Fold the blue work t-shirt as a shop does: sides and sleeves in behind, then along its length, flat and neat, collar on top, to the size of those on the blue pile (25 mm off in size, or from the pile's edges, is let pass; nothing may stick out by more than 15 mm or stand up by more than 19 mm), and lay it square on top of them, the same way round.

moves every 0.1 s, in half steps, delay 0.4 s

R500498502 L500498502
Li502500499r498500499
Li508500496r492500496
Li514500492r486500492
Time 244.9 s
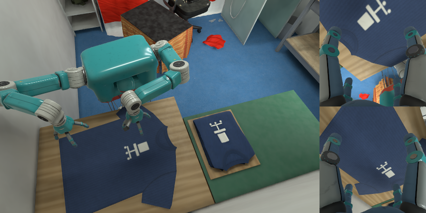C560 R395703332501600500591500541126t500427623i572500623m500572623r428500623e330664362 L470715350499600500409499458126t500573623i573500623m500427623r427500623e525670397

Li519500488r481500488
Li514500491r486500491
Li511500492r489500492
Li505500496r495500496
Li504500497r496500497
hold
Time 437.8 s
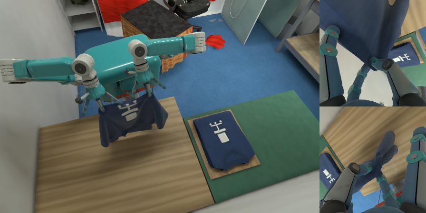C560 R437676349516591461466542584000t500495622i585500618m500508623r417500619e356638370 L487676370516591461466542584000t500500622i575500622m500488623r417500619e542645419

Le502516486
Le502530471
L498498500e501536465
Le499538466
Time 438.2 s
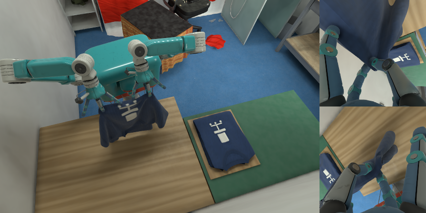C560 R437676349516591461466542584000t500495622i585500618m500508623r417500619e356638370 L487676370516591461466542584000t500500622i575500622m500488623r417500619e542645419

R498498502
R496500503 L496498503
R490502503 L492500503
R486506504 L486504502500502500500e494492503
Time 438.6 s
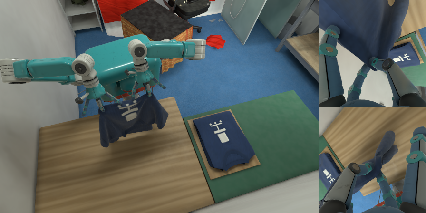C560 R437676349516591461466542584000t500495622i585500618m500508623r417500619e356638370 L487676370516591461465542584000t500500622i575500622m500488623r417500619e542650414

R480508503 L482508503e492490503
R475510506500502500500 L478510503
R471514506 L472514504500502500500
R464516505502502502500 L466518503
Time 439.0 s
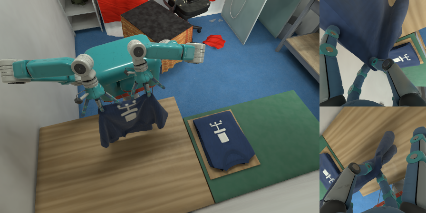C560 R436677349516591461466542584000t500495622i585500618m500508623r417500619e355638370 L486677370516591461466542584000t500500622i575500622m500488623r417500619e542653412

R460520506 L462520504502502502500
R457522509502502500500 L460522504502504502500
R460524502502504500500 L463524497
R471528492 L472526488
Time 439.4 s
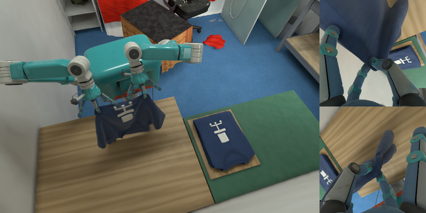C560 R430680350516591461466542584000t500495622i585500618m500508623r417500619e350641371 L481680370516591461467542584000t500500622i575500622m500488623r417500619e539652411

R483530480 L485530478
R492532471498500500500 L494532471498502500500
R499532466496500499500 L499532466496502499500
R503534465 L503534465
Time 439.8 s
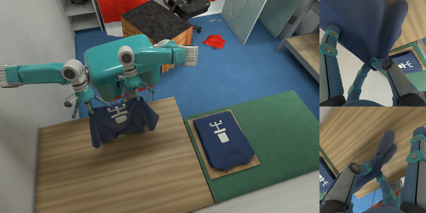C560 R421685350515591462468541585000t500495622i585500618m500508623r417500619e342646371 L472685369514591462468541585000t500500622i575500622m500488623r417500619e533653407

R505534465496500499500 L505534467498500498500
R507534467e505504491 L507534467496500499500
R507534467496500499500 L509532466496500499500
R509532466496500499500 L509532466496500499500
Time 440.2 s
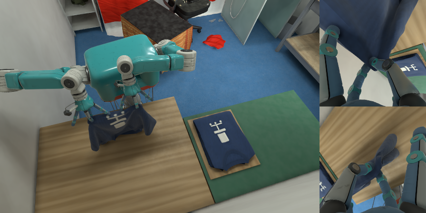C560 R420693343515591460468542585000t500495622i585500618m500508623r417500619e340650369 L471693362515591460469542585000t500500622i575500622m500488623r417500619e531657404

R507534467496500499500 L507534467496500499500
R507532467496500499500 L507534467496500499500
R507532469496500499500 L507534467496500499500
R507534467496500499500 L507534467496502499500
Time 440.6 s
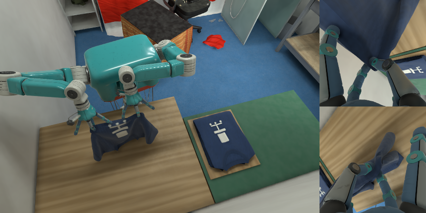C560 R422701335516589458468545584000t500495622i585500618m500508623r417500619e341652367 L473701354516589458469545584000t500500622i575500622m500488623r417500619e532662401

R507534467496500499500 L509534466496502499500
R507534467496500499500 L509532466496500499500
R507534467496500499500 L507532469496500499500
R507532467496500499500 L505534469
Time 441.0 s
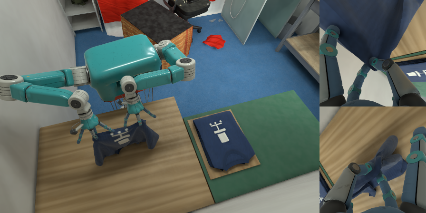C560 R424709327516588456469547582000t500495622i585500618m500508623r417500619e343654363 L475709346517588455469548582000t500500622i575500622m500487623r417500619e532667399

R507532467495500497500e516506485 L507534467496500499500
R507534467495500497500 L509534466496500499500
R507534469496500499500 L507532467496500499500
R507534467496500499500 L507532467496500499500
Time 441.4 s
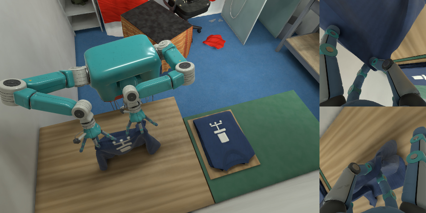C560 R425718319517587453469550581000t500495622i585500618m500508623r417500619e346657358 L477717338518587453470550581000t500500622i575500622m500487623r417500619e532672396

R507532467496500499500 L507534467496500499500
R507532467496500499500 L507534467496502499500
R507532467496500499500 L507532467496502499500
R507534467496500499500 L509532466496500499500
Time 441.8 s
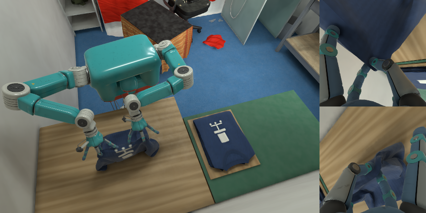C560 R428726311519585451470553580000t500495622i585500618m500508623r417500619e349659355 L479726331519585451470552580000t500500622i575500622m500487623r417500619e531677394

R507534467496500499500 L507534467496500499500
R507534467496500499500 L507534467496500499500
R507532467496500499500e524514482 L507532467496500499500
R507532467496500499500 L509532466496500499500
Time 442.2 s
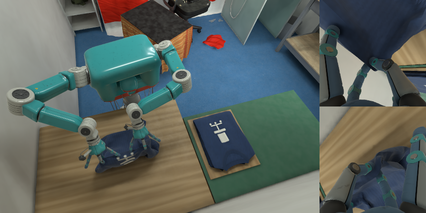C560 R429734303519584449471555578000t500495622i585500618m500508623r417500619e353662350 L481734323519584448471555578000t500500622i575500622m500487623r417500619e529683393

R509532468496500499500 L507534469496500499500
R506538471496500499500 L506536471496500499500
R506538473493500497500 L506538475494502499500
R507540477 L507540477494502499500
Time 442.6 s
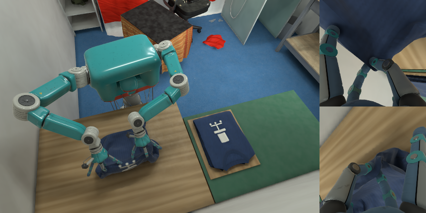C560 R431742295520582446471557577000t500495622i585500618m500508623r417500619e358666346 L483742315520582446471557577000t500500622i575500622m500487623r417500619e526688391

R509540476496500499500 L507540477496500499500
R508540474494500499500e522528485 L506540475496500499500
R506538475493500497500e518526487 L506540475494500499500
R507538477 L506540475493500497500
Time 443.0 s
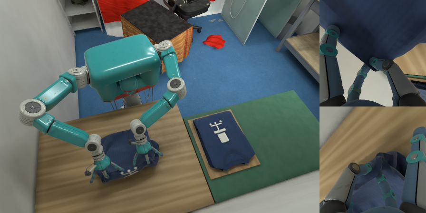C560 R433751289521580443472560575000t500495622i585500618m500508623r417500619e362672342 L485751308521580443472560575000t500500622i575500622m500487623r417500619e523694390

R507538477496500499500 L505536477
R505536477494500499500 L505534477496500499500
R505532481496500499500 L505532479496500499500
R506526483496500499500 L504526483496500499500
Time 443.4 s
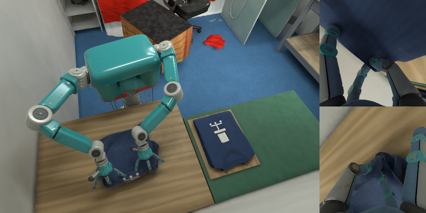C560 R435760283522577441473563572000t500495622i585500618m500508623r417500619e366678339 L487761302522577441473563573000t500500622i575500622m500487623r417500619e519702389

R504520487496500499500 L502520488
R502516490 L502514490496500499500
R501510494498500498500 L503510493
R501504496 L501506496
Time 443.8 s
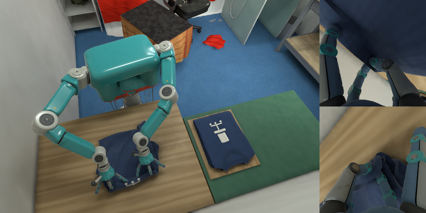C560 R437769278523576439473565571000t500495622i585500618m500508623r417500619e370685336 L488769297523576439473565571000t500500622i575500622m500487623r417500619e513709389

R500500498
hold
hold
hold
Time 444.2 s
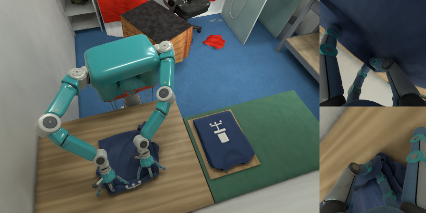C560 R437773275524574437474567570000t500495622i585500618m500508623r417500619e371690335 L489773295524574437474567569000t500500622i575500622m500487623r417500619e509713390

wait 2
Rt500522481i502500499m500468469r496500497 Lt500480481i503500499m500535470r496500497
Rt500499496i505500496m500493491r491500494 Lt500502496i512500494m500509492
Rt500472501i507500495m500526500 Lt500528502i515500491m500478501r491500493
Rt500466502i507500495m500536501r487500490 Lt500538502i517500488m500468501r491500493
